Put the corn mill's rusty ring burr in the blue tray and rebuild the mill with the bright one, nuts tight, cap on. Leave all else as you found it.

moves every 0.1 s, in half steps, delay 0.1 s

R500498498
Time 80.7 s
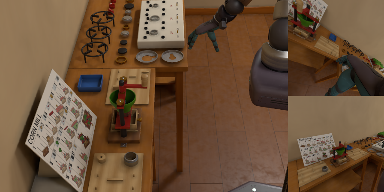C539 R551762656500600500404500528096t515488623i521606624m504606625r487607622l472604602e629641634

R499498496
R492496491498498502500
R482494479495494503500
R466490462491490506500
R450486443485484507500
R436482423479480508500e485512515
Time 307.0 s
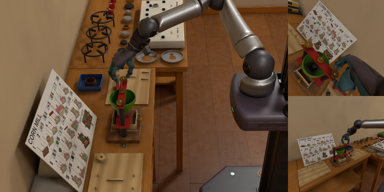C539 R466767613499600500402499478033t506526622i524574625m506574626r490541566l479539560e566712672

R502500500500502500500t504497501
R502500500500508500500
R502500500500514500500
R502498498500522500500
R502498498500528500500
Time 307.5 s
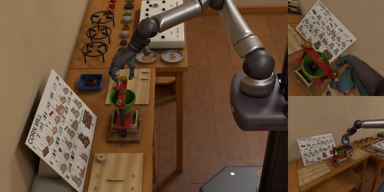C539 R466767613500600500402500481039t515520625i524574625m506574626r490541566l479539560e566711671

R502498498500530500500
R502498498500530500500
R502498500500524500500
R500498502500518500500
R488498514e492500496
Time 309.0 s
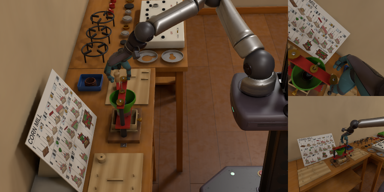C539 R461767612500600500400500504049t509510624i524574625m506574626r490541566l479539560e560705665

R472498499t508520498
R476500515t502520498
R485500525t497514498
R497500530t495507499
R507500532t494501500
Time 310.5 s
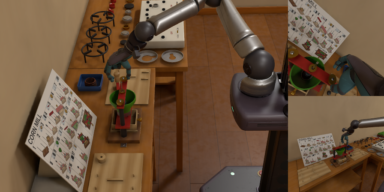C539 R461767612500600500400500504051t510508624i524574625m506574626r490541566l479539560e560705665

R480498489t507507501
R478498501t505511500
R482498515t501511500e490514500
R487498522t499514499e496514506
R495498530t495514499e506512510
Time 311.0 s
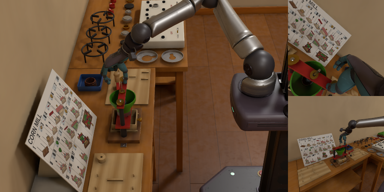C539 R457767611500600499400500504049t523510625i524574625m506574626r490541566l479539560e557706664

R503498536t493514499e512508512
R511500536t491512499
R519500531502500500500t488508499
R525500521t484500500
R530502509t483492502
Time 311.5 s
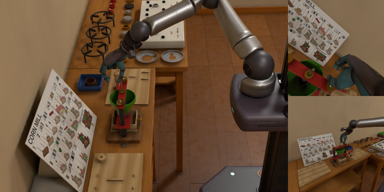C539 R457767614500600499400500505027t529532622i524574625m506574626r490541566l479539560e559706665

R528504495t481486503
R524506485t481480503
R515506479t482473504
R511506478t484467504
R519504477t487462504e492500496
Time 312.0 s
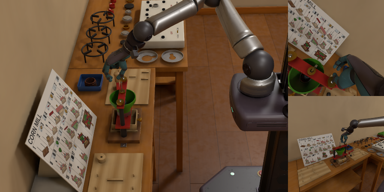C539 R459766612499600500400499505016t513543619i524574625m506574626r490541566l479539560e560704665

R527506479500496498500t491457504
R538504493500484498500t493453503
R544504508500472498500t496448503
R545502516500460498500t500445504
R543502521500458498500t502441505
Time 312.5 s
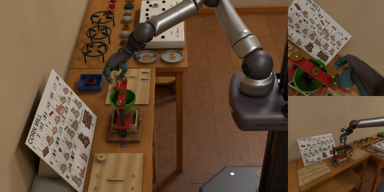C539 R460766610499600500400499498013t508546617i524574625m506574626r490541566l479539560e561706666

R539502517502468498500t502439505
Rt502437505
R532502511502492496500t503436504
Rt503435505
R520518509t502443502
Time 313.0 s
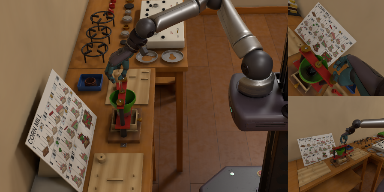C539 R465764612498600500402498478026t519533623i524574625m506574626r490541566l479539560e566710671

Rt499487499
Rt497521501
Rt497527501
R500498498t498519500
R498498496e494508500
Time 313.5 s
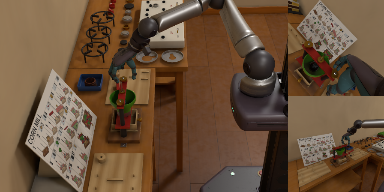C539 R466767613500600500402500478045t515514625i524574625m506574626r490541566l479539560e566711671

R498498494
hold
hold
hold
hold
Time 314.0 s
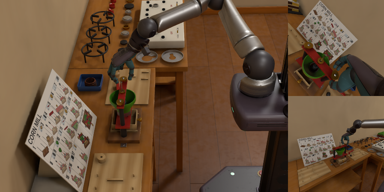C539 R465767612500600500402500478039t515520625i524574625m506574626r490541566l479539560e565712671

R502500502500484500500t500505500i500495500m501495500
R504500506500468500500
R504500506500456500500t500505500i500495500m500494500
R502498506500454500500t500505500i500495500m500494500e495560520
R502498502498464500500t500505500i500495500m500494500
R502498500t500505500i500495500m500494500
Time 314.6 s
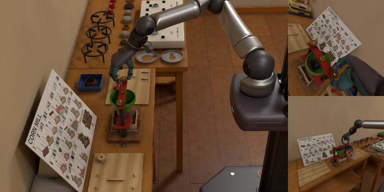C539 R465767613500600500409500458026t515526625i524567625m506567626r490541566l479539560e564720674

Rt500506498i499497499m500497498
Rt501518494i499492497m499492496r500500498l500500498
Rt502529488i498487495m499486493r500500497
Rt503532487i498485495m499485493l501500497
Rm500484493r500500497
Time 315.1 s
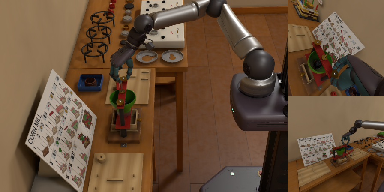C539 R466767613500600499412500452021t516529624i524565625m506565625r490541564l479539558e564722675

Rt502530488r500500497l501501497
hold
Rr500500497l500500498
Rl500500498
hold
Rr500501497l500501498
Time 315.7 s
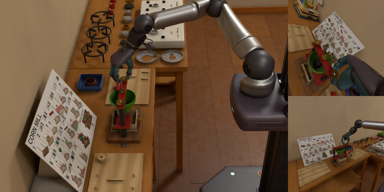C539 R466767613500600499412500452020t516529624i524564625m507565625r490540559l479540553e564722675

hold
hold
Rr499501499l500501499
R502498500
R504496502
hold
hold
R504496502
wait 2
R504496502502514502500
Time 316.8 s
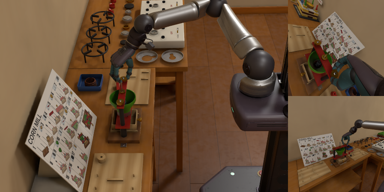C539 R466767613500600499412500452020t516530624i524565625m507565625r490542556l478542551e564722675

R504496502502530502500
R504496502502544500500
R504496502500550500500e509438480
R504496502500552500500
R504496502500554500500
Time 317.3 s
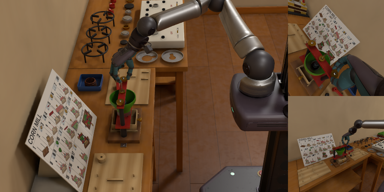C539 R466767613500600500404500472020t515530624i524565625m507565625r490542556l478542551e566715673

R504496502500554500500e497438468
R504496502500554500500
R504496502500554500500
R504496502500554500500
R504496502500554500500e481456461
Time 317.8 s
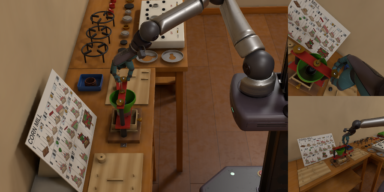C539 R466767613500600500400500506020t515530624i525565625m507565625r490542556l478542551e565703667

R504496502500554500500
R504496502502554500500
R504496502502554500500
R504496502502554500500e469472459
R504496504500554500500
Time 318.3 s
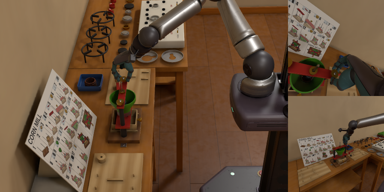C539 R466767613500600500408500540020t515530624i525565625m507565625r490542556l478542551e561695659

R504496504500554500500
R504496504500554500500
R504498502500554500500e463490461
R504498504502554500500
R506498504502554500500
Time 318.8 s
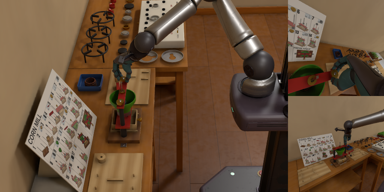C539 R466767613499600499427500569020t513530624i525565625m507565625r490542556l478542551e555691652

R506496504502554498500
R506498504500554498500e459502465
R506498504500554498500t506529488i496485494r500501499
R506498504500544500500
R506498504500534500500
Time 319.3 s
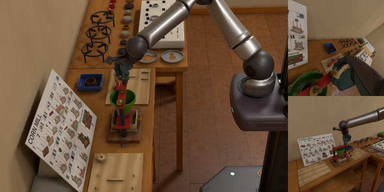C539 R466767613500600500455500589020t513530624i525564625m507565625r490542556l478542551e548691645

R506496504500526500500
R508496504500522498500t508529488i497485495
R508498504500522498500
R508498504500520498500e484510491
R506498504500520500500e484510493
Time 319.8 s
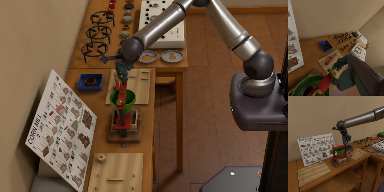C539 R466767613500600500469500595020t513530624i526564625m507565625r490543556l478542551e544691641

R506498504500520500500
R506498504500520500500t509529488i495484494m498483492
R506498504500520498500
R506498504500520498500
R508496504500520498500
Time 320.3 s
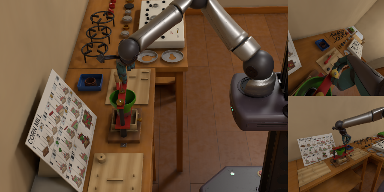C539 R466767613499600500481500598019t513530624i525565625m505564625r490543556l478542551e542692640

R502498502500498500500
hold
Rt510530488m501486494
hold
R504498502500502500500
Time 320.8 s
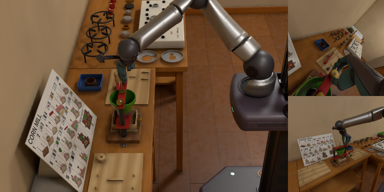C539 R466767613500600500480500598020t514530624i524565625m506564625r490543556l478542551e541692639

Rt508526490i497486495m500487494
R502498500t503511497i499494498m500495498
Rt500499500i500501500m500501500
Rt500497500i500503500m500503500
Rt500496500i499504500m500504500
R502498500500494500500t501491500i499509500m500509500r500499504l500498502
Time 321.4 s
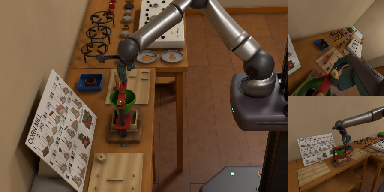C539 R466767613500600500481500598025t514527624i525568625m506566625r490543556l478542551e541692639

R502500500500484500500i499507500m500509500r500499503l501497503
R502498500500472500500t501495500i500503500m500505500r500498507l501498505e517498519
R502498500500462500500t501499500m500501500r500499504
R502498500500454502500l500500503
R502498500500452502500r500500502
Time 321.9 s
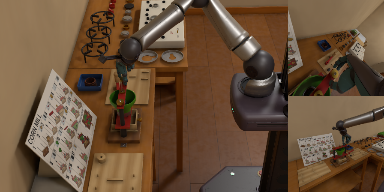C539 R466767613500600500470500595040t515519624i524574625m506575625r490541562l479539556e543692641

R502498500500454502500r500500502l500500502e533496531
R502498500500460500500r500500502
R502498502500468500500r500500502l501500502
R502498500500474500500
R502498500
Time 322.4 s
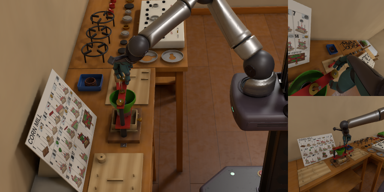C539 R466767613500600500443500582040t515519624i524574625m506574625r490541565l479539559e550691647

hold
hold
hold
R502498502500492500500t500503500i500497500m500497500
R504498502500484500500t500505500i500496500m500496500
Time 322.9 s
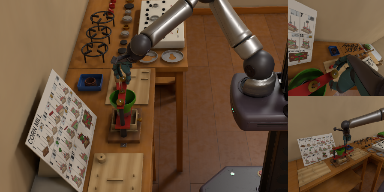C539 R466767613500600500438500579040t515519624i524574625m506574625r490541566l479539559e551691647

R504498502500476500500m500496500
R504498502500474500500t500504500i500496500m500496500e519506521
Rt500503500i500496500m500496500
Rt500503500i500496500m500496500
Rt500503500i500496500m500496500
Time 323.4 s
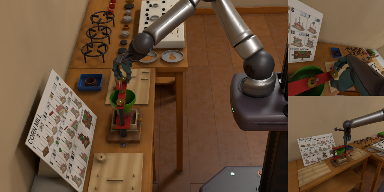C539 R466767613500600500428500570027t515525624i524567625m506568625r490541566l479539559e554691650

R502498500500498502500t500504500i500496500m500496500
Rt500499500i500501500m500496500
Rt500505499i499498499m500498499
Rt501517495i498491498m500493497r500500498l500501498
Rt502524493i498488497m500491496r500500497l500500497
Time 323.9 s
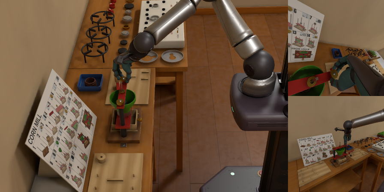C539 R466767613499600500427500569023t515527624i524566625m506564625r490541566l479539559e554691651

Rt502522493
Ri499488496m499490496r500500497l501500497
Rr500500497
Rl501501498
Rt503522493r500500497l500501498
hold
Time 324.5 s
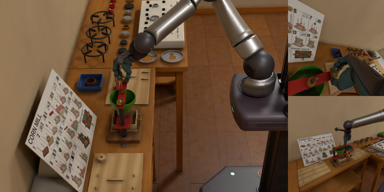C539 R466767613499600500427500569020t515529624i524565625m506563625r490541560l479540554e554691651

Rr500501497l500500498
hold
R502498498500502500500l500501498
R502498498500516500500
R502500498500530500500r499501499
R502500498500542500500e465500469
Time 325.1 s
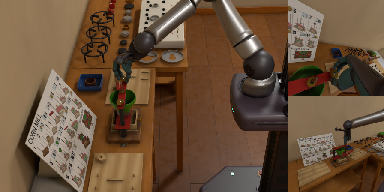C539 R466767613499600500430500571020t515529624i524565625m506563625r490542557l478541551e553691649

R502500498500548500500
R502500498500552498500t506525491i497487496m500489495r500501499l500501500
R504498500500552498500t508528489i497486495m500486494
R504498500500554498500t510530488i497485495m499484493e461510467
R504498500500552500500t512530488m499484493
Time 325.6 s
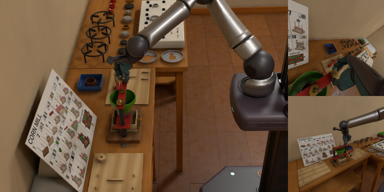C539 R466767613500600499453500588019t510530623i524564625m506565625r490543556l478542551e547691644

R504500500500544500500
R502498500500498500500t514530488
hold
Rt516530488m499483493
hold
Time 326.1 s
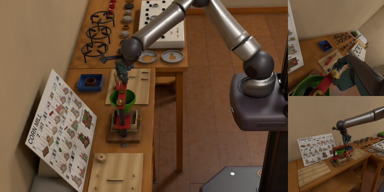C539 R466767613500600500467500594019t509530623i525563625m507565625r490543556l478542551e544691641

hold
Rt513528489m499485494
R502498500500502500500t506513496i498494498m499493497
Rt500499500i500501500m500501500
R502494500t500498500i500503500m500503500
R502474500t501496500i500504500m500504500e504496500
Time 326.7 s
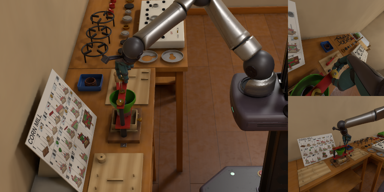C539 R466767613500600500464500593022t509528624i525565625m507566625r490543556l478542551e545691641

R502450502500498500500t503490500i500509500m500509500r500499502l500499501e514486500
R502436504500486500500t504491500i499508500r500498506l501498505e528480507
R500436510500470500500t504495500i499505500m500504500r500499505l500499503e541478517
R497446522500458502500r500499503l501499505e549484530
R491460538500450502500m500499500r500500502l501499504
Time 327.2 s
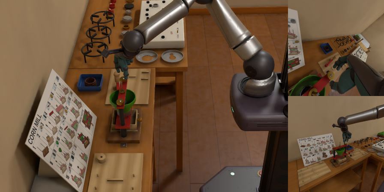C539 R466759613500600499459500591041t513519624i524574625m507575625r490541561l478540554e548688642

R484476559500446502500t501501501r500500502
R479490575500446502500r500500502l500499502
R475502587500446502500r500500502e550532568
R473508591500446502500r500500502l500500501e547542572
R473516591500446502500r500500502e541554573
